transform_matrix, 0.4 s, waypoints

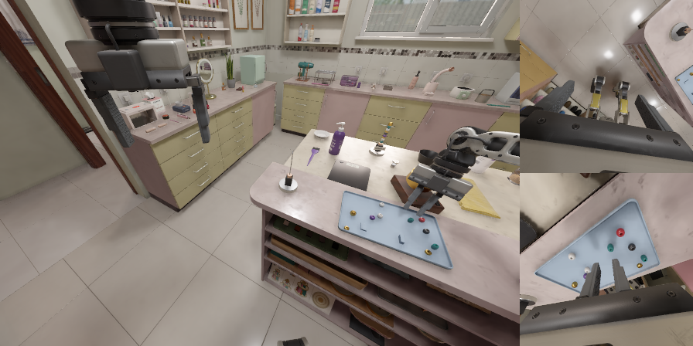R 398 -492 793, -19 29 -94, -82 -58 -2, 22. L 389 110 1065, 0 0 -100, 0 -100 0, 110. Base. Camera 125 -9 1194, 77 -8 -64, -11 -99 0
right matrix: 0.546 -0.817 -0.186 0.398 -0.764 -0.576 0.290 -0.492 -0.344 -0.016 -0.939 0.793; gripper: 0.022
left matrix: 1.000 0.001 0.001 0.389 0.001 -1.000 0.000 0.110 0.001 0.000 -1.000 1.065; gripper: 0.110
base: 0.000 0.000 0.000

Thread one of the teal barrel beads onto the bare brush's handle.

right matrix: 0.518 -0.827 -0.218 0.392 -0.762 -0.562 0.322 -0.506 -0.389 -0.001 -0.921 0.777
left matrix: 1.000 0.001 0.000 0.389 0.001 -1.000 0.000 0.110 0.000 0.000 -1.000 1.065
